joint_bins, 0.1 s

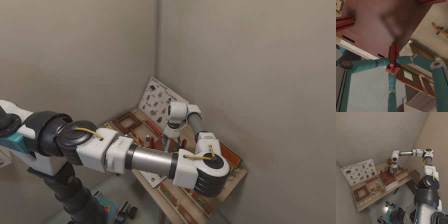R joints 90 90 -105 112 -91 83 -38, 317 -418 213, -15 4 -99, -51 -86 4, 17, tips 0 -11 199, 14 9 199, -15 9 199. Torso joints 508. Base. Camera -206 -522 1037, 70 16 -69, 29 -96 7

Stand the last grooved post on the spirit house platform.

127 128 128 128 128 127 128 2 128 128 128 128 128 128 128 128 128 128 128 128 128
